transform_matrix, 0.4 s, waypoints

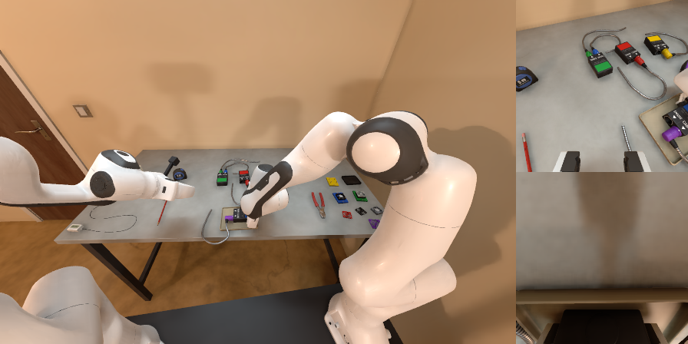R 451 -40 871, 2 27 -96, -100 8 0, 60. L 487 227 1054, 66 -39 -64, -50 -87 1, 38. Camera -78 -12 1528, 79 -11 -61, -13 -99 0
right matrix: -0.080 -0.997 0.025 0.451 -0.959 0.083 0.270 -0.040 -0.271 -0.002 -0.962 0.871; gripper: 0.060
left matrix: 0.564 -0.496 0.661 0.487 -0.312 -0.868 -0.386 0.227 0.765 0.011 -0.644 1.054; gripper: 0.038

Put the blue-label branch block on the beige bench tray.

right matrix: -0.082 -0.997 0.016 0.450 -0.959 0.083 0.271 -0.040 -0.272 0.007 -0.962 0.868; gripper: 0.073
